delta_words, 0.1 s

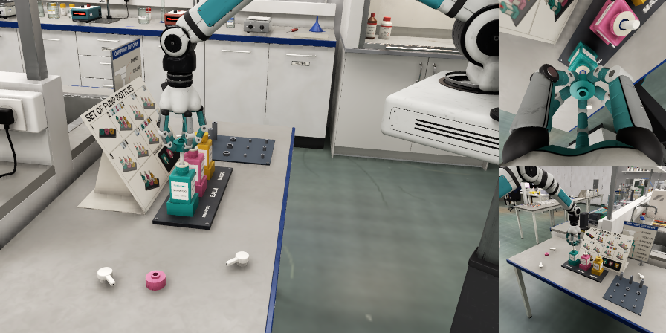R -155 436 1077, 0 100 0, 91 0 -41, 35, tips 0 -25 146, 24 -8 146, 15 21 146, -16 21 146, -25 -8 146. Base. Camera 633, 2 42 91, 100 -4 0

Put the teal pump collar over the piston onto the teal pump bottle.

R down 17 away 1 cw 1 close 15t500512494i484506491m490485491r509485492l518505491 B500500500
